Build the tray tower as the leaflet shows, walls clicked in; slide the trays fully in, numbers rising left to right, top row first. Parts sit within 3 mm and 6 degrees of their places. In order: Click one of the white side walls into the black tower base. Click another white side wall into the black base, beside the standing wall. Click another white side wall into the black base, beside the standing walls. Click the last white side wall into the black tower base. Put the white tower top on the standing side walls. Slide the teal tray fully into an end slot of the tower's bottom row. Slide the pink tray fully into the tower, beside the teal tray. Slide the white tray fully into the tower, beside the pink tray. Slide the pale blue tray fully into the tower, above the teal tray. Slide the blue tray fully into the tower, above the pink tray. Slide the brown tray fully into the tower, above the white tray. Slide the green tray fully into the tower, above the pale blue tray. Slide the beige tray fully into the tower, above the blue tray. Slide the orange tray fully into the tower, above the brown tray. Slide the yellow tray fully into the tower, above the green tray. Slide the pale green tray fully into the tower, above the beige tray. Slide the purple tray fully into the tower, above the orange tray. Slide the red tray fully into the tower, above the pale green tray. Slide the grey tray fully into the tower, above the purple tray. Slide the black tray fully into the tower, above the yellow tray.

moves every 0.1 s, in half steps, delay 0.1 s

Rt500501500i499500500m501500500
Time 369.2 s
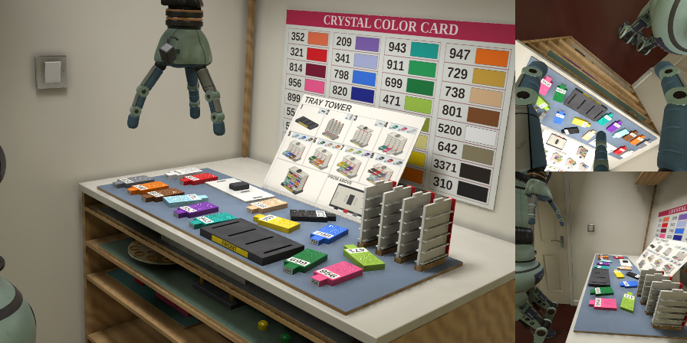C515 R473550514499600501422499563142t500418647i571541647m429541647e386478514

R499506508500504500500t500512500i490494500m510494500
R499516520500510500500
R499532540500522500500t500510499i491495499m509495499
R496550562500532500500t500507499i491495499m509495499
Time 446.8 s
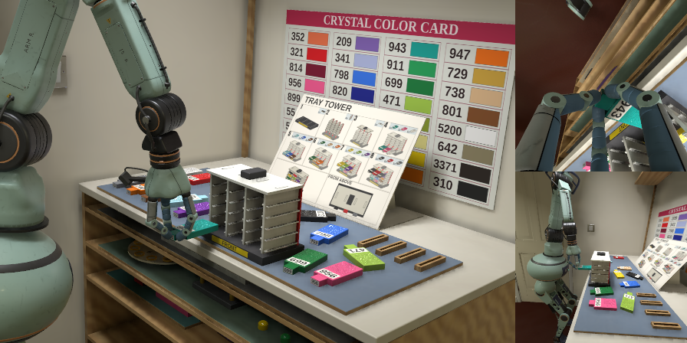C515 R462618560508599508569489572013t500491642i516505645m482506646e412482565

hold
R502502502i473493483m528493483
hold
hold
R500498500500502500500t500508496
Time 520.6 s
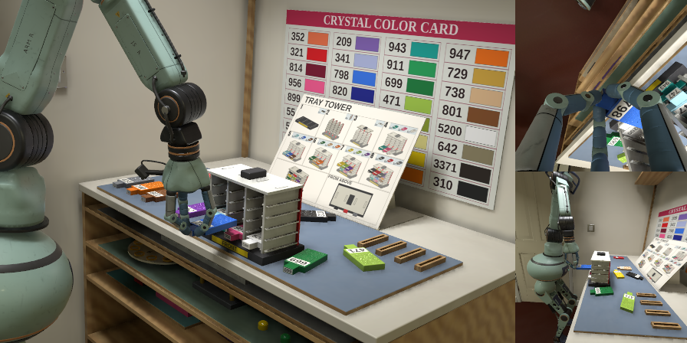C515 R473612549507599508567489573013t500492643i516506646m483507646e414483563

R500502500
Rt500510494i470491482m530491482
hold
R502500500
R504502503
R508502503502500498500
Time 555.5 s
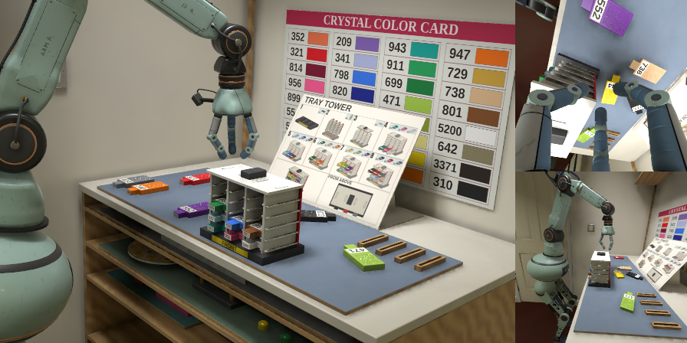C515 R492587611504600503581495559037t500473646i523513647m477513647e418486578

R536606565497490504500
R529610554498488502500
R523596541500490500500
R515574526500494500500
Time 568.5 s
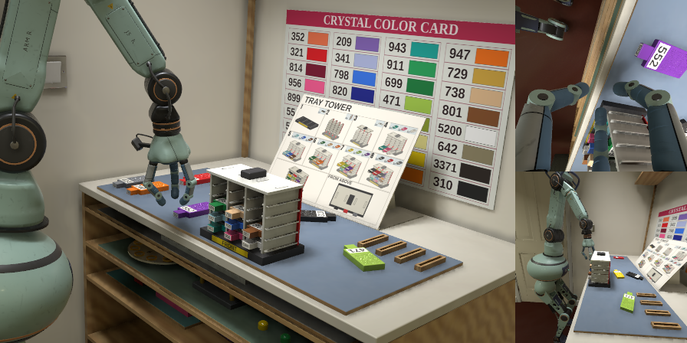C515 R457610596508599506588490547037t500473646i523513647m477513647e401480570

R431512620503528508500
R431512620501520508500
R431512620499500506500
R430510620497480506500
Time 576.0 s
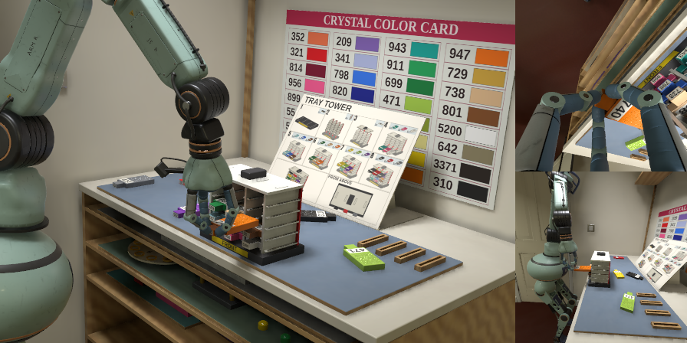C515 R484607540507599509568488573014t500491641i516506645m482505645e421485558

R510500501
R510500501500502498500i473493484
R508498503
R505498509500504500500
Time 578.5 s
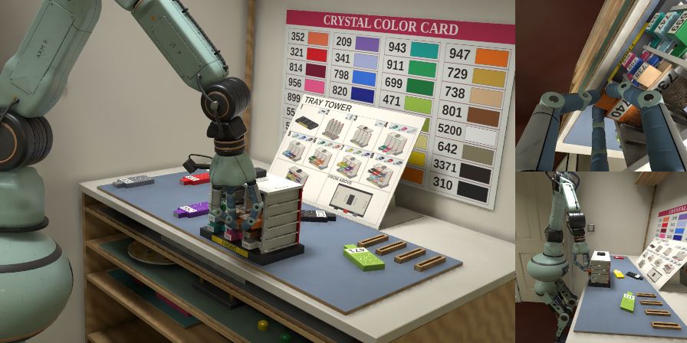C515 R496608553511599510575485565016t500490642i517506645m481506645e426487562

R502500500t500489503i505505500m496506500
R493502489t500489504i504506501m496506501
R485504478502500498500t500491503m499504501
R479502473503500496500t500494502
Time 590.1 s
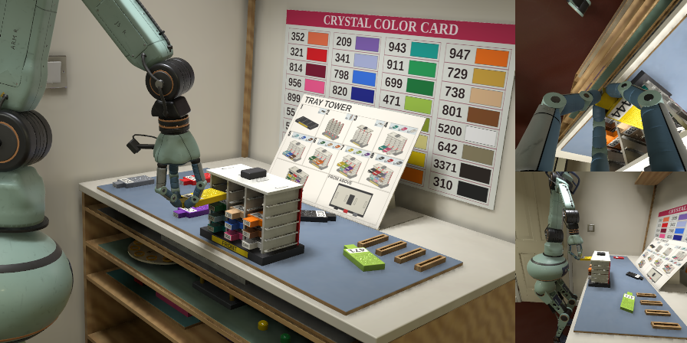C515 R467601561508599509567488574013t500491642i518506646m484505645e399479567

R505500507500502500500t500507496
R501500508500504500500m527493483
hold
R500498502
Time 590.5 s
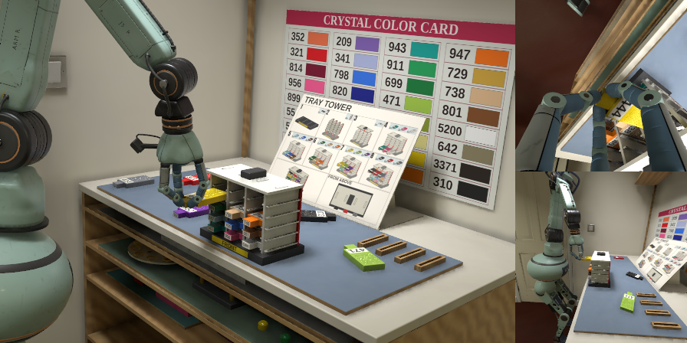C515 R468601562507599508568489572013t500491642i518506646m484506645e400479567

hold
R500500500
R500500502500502500500m528493483
R501500506500504500500
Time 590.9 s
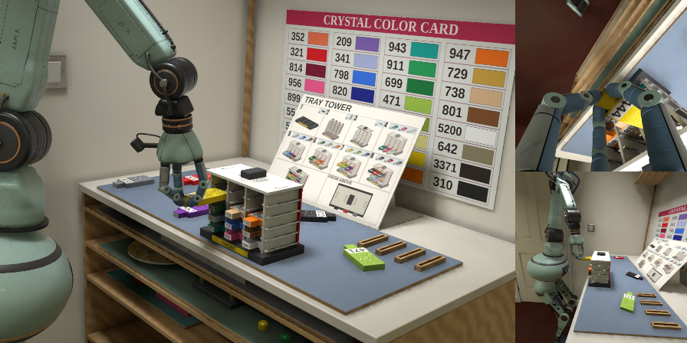C515 R468601563508599508568489572014t500491642i518506646m484506645e400479567

R506500515500506500500
R511502526502510498500
R516502532502512498500
R526502534502508498500i471493483
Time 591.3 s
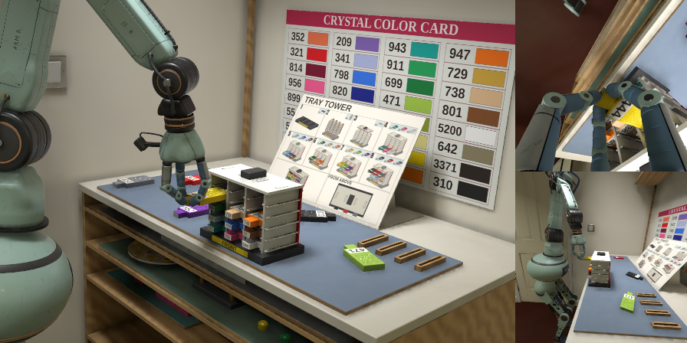C515 R469601566508599508572488569013t500491642i518506646m484506645e400479567

R530502532502504498500
R525502524502502498500t500506497
R518500517503500496500m527493484
R507500507502500498500
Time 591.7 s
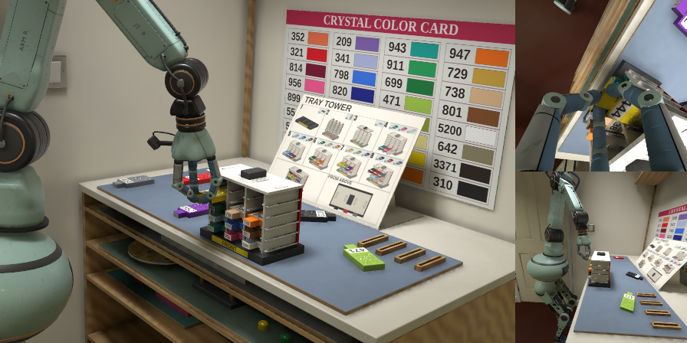C515 R475602572509599509575487565014t500491642i518506646m484506645e405480568

Rm528493483
hold
hold
R502500502t500504498i482494491m517494491
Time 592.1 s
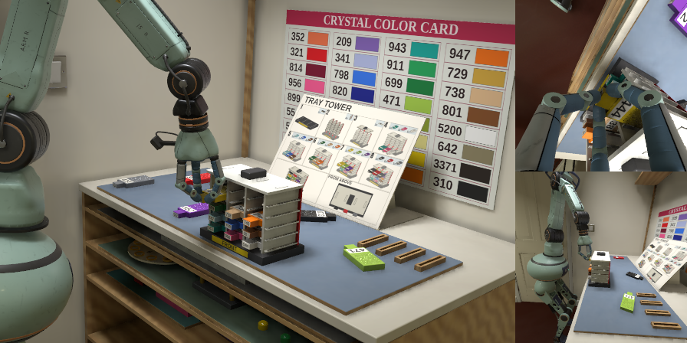C515 R476602573510599510574486565014t500491642i518506646m484506645e405480568

R505500505t500501500i497499499m503499499
R507500505t500498500i501501500m499501500
R505500505t500496500i503502500m497502500
R503500504t500490501i505504500m495504500
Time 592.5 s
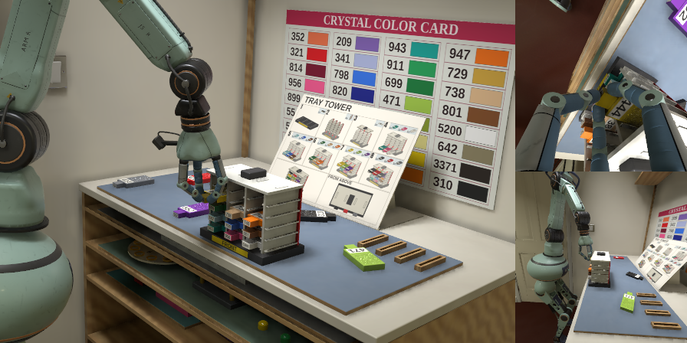C515 R477602574510599510574486565018t500490642i520507646m482506646e406481568

Rt500488503i505506500m494506501
R491502491502500498500t500490503i502505500m496505501
R481502479503500496500t500493502
R477502473503500496500t500496501m500502500
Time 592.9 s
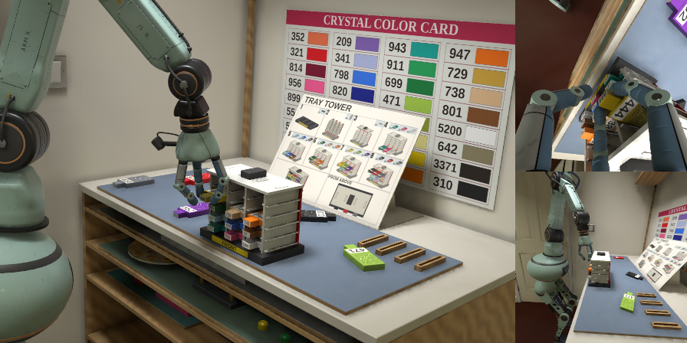C515 R476602573511599510574485565034t500477645i524513646m477512646e406481568

R481502475503500496500
R490500485t500499501
hold
hold
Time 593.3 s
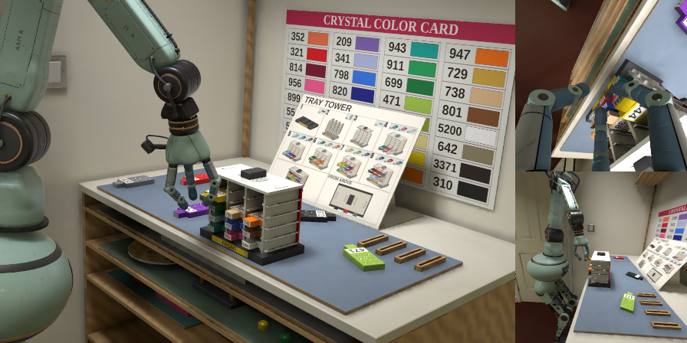C515 R473602569513598512574482565037t500474646i523513646m477513646e402480567

hold
R509502491
R519502482502500498500
R523502491
R526500505
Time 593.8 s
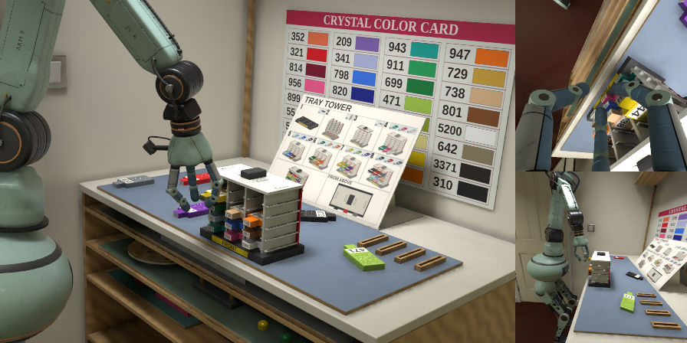C515 R475603567513598513574482565037t500474647i523513646m477513646e404480567

R522500515
R520498519
R514500514
R509500507
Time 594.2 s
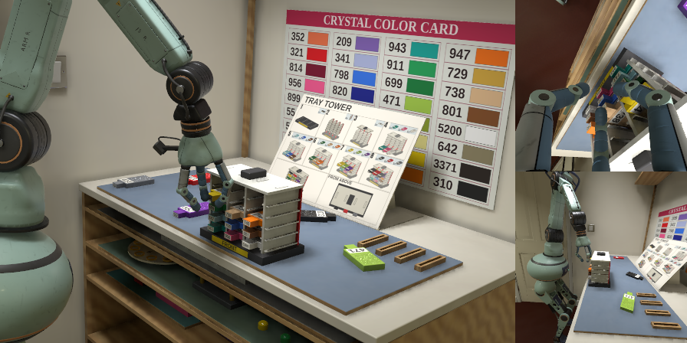C515 R480603569514598513574481565037t500474647i523513646m477513646e408481567

hold
Ri500502501
hold
hold
R499496496500502500500i500503501
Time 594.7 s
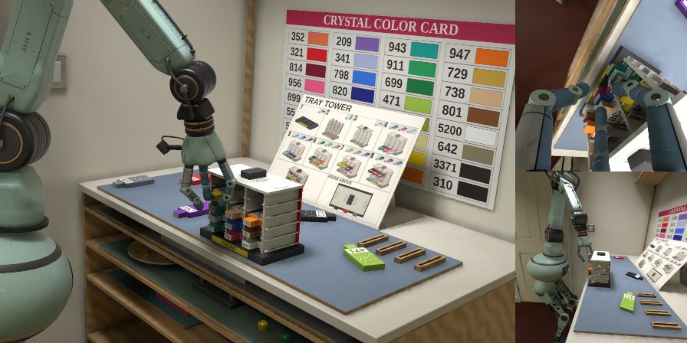C515 R481602570514598513574481565036t500474647i523512646m477513646e408481567

R495488491500506500500
R500468484501516504500
R511444477501528506500i500499500
R529424476501544508500
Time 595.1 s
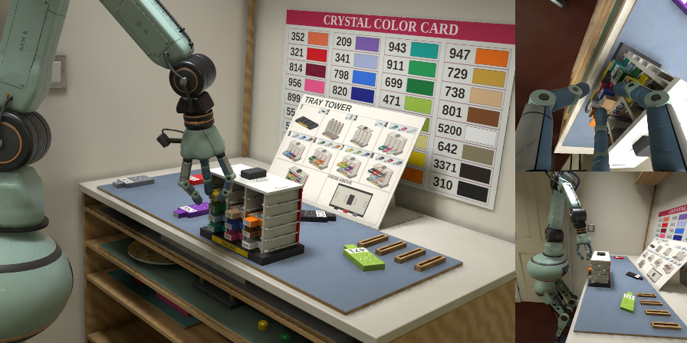C515 R481597568513598512579482558037t500474647i523514647m477513646e406481567

R549414480502556512500
R572428493502560512500
R590454504501562510500
R611480517501562510500
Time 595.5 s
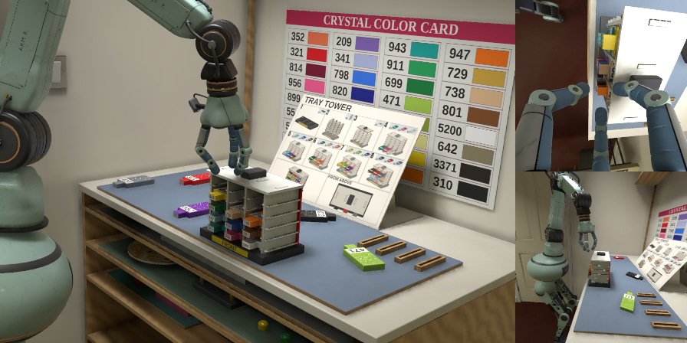C515 R493581564510599509597489520036t500474647i523513647m477513646e407481566

R621502528501560508500
R629512533501560506500
R627518533501560506500
R619532530501562506500
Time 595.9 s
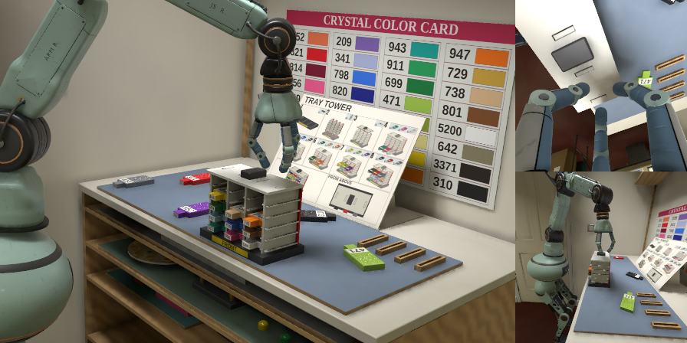C515 R519581570505600505597496475036t500474647i523513647m477513646e429489567

R609550527499564504500
R596574519499566504500
R585592515500568502500
R577604512500568502500
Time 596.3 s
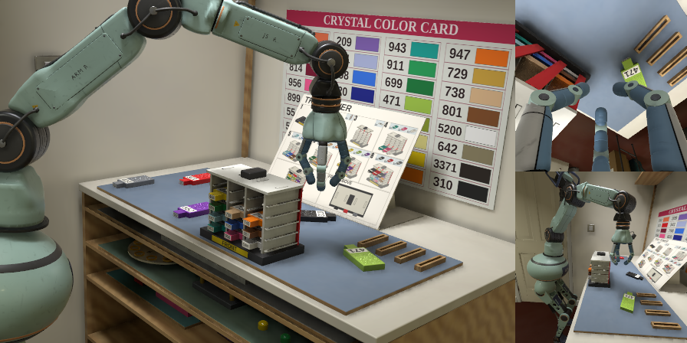C515 R542594574502600502573500432036t500474647i523513647m477513646e453508568

R565604509500562502500
R554596507498552500500
R537576507498538500500
R520552505500520500500
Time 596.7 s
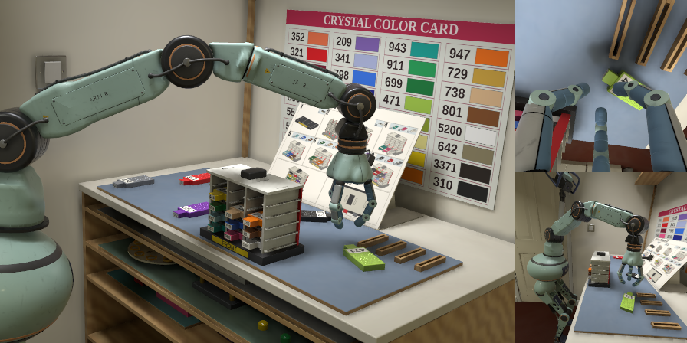C515 R554614575500600500538500408036t500474647i523513647m477513646e468531569

R510532501500508498500
R504514501
hold
hold
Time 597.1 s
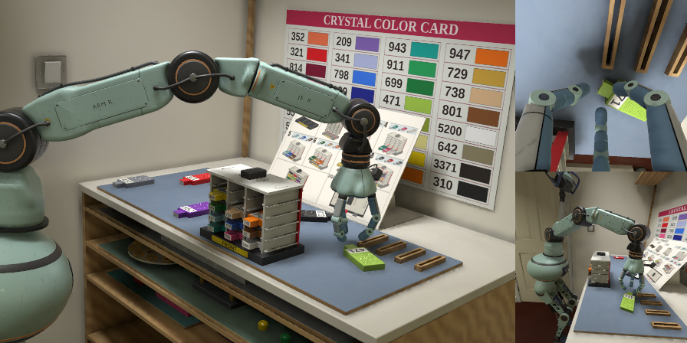C515 R556620576500600500532500405036t500474647i523513647m477513646e471538569

hold
R500508502500498500500
R499516504500496500500
R501524504
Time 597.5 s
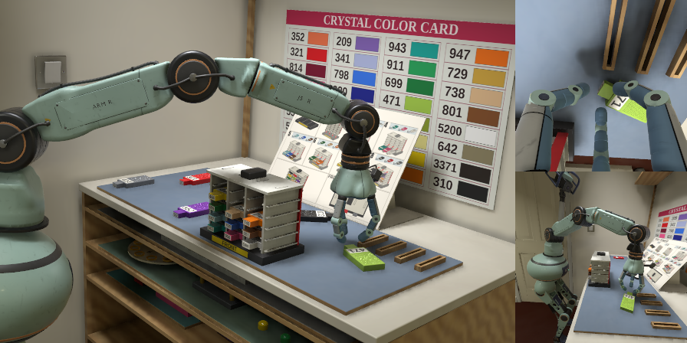C515 R556621576500600500533500406036t500474647i523513647m477513646e471538569

R501528504502498500500
R502524502
R500514500
R500506500
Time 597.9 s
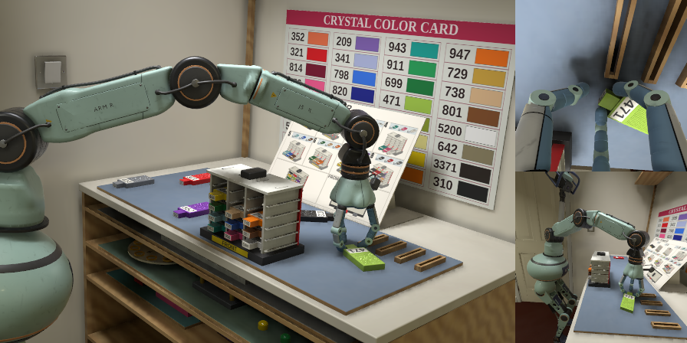C515 R556626577500600501534501406036t500474647i523513647m477513646e472541569

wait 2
R500502500
R500504500
Ri501500500
R500504500t500499500
hold
Rm500500501
Rt500506500i495497500m504498501
R500504498t500512500i490494500m509495500
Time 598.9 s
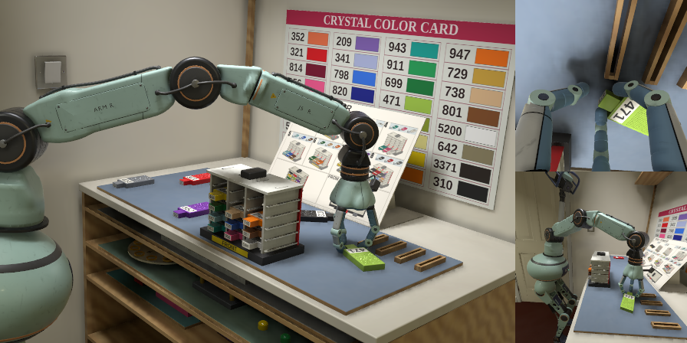C515 R556627577500600501534501406036t500474647i523513647m477513646e473541569

R501504494t500512500i489494500m510494500
R503504494t500501499i498499499m505498499
Rt500505496i490495494m512495494
Rt500512492i480491487m522490487
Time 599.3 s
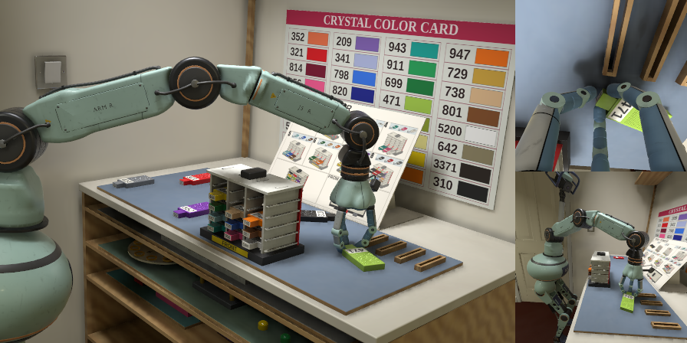C515 R556626576500600501534501406022t500484646i517508647m480509647e473541569

R502504500t500517490i474487483m527487483
Rt500512493i475489484
Rt500509495
Ri475491485
Rm525491485
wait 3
R500500500
R500494500
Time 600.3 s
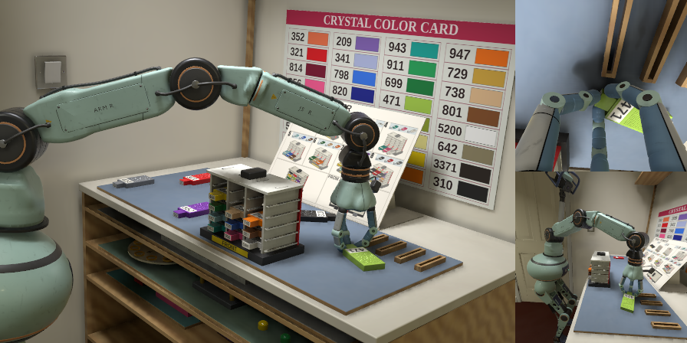C515 R557627576500600501534501406014t500491642i516505645m482506645e473541569

R500484498500498500500m526491485
R495468493500496500500
R486450484500492500500
R472432468500482500500
